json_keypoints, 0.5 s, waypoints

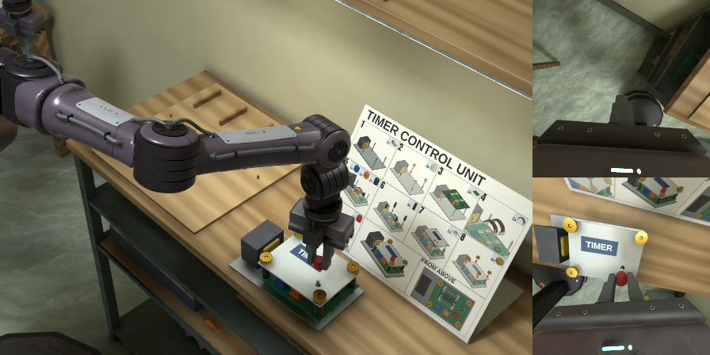R 241 -688 136, 0 0 -100, -5 -100 0, 20. L 553 248 136, 0 0 -100, 0 -100 0, 0. Base. Camera -771 -1091 1307, 67 34 -66, 45 -89 0
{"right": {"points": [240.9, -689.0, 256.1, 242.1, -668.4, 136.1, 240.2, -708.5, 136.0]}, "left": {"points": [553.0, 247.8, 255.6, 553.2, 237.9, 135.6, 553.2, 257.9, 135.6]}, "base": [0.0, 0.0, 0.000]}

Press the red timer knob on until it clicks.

{"right": {"points": [238.5, -691.8, 248.5, 239.5, -681.8, 128.5, 238.4, -702.0, 128.5]}, "left": {"points": [553.2, 248.6, 255.4, 553.4, 238.4, 135.4, 553.4, 258.5, 135.4]}, "base": [-0.2, -0.2, 0.000]}
